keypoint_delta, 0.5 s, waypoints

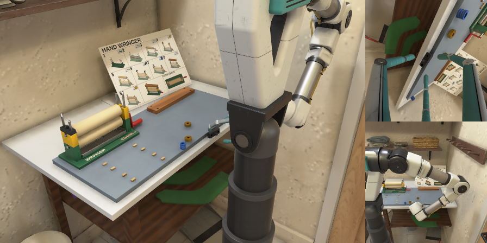R 122 668 1101, -53 63 57, -44 -78 45, 73, tips 0 -43 199, 37 21 199, -37 21 199. Base. Camera 706, -1 49 87, 100 3 0

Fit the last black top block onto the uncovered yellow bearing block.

R506519501501502500499494504i500500500m500500500 B500500500
